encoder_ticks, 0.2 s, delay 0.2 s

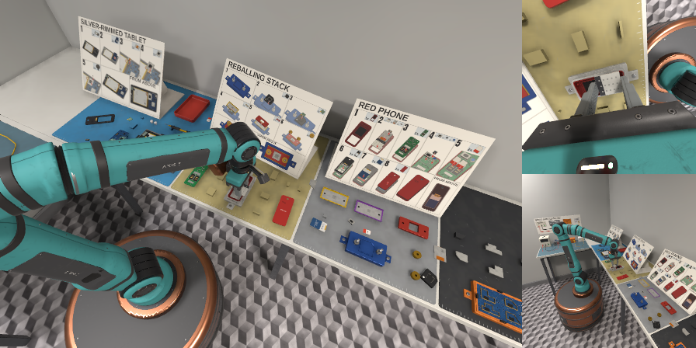R joints 22 -15 124 0 71 -122, 451 -157 63, 0 -1 -100, -98 -18 0, 41. Camera 108 -433 780, 49 29 -82, 58 -81 6
2296,1872,3464,2043,2853,657,41

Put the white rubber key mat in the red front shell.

2274,1865,3493,2048,2833,663,37
